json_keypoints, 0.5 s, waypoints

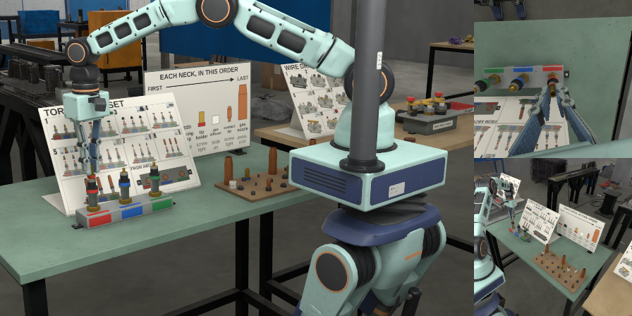R 529 432 154, 1 0 -100, -22 97 0, 13. Base. Camera -822 1045 586, 75 -60 -28, -62 -78 0
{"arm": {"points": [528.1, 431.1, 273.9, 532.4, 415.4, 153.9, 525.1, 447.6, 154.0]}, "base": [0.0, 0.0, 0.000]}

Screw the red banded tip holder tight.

{"arm": {"points": [526.2, 432.2, 274.8, 518.9, 426.1, 154.8, 534.1, 439.4, 154.9]}, "base": [-0.2, -0.2, 0.000]}
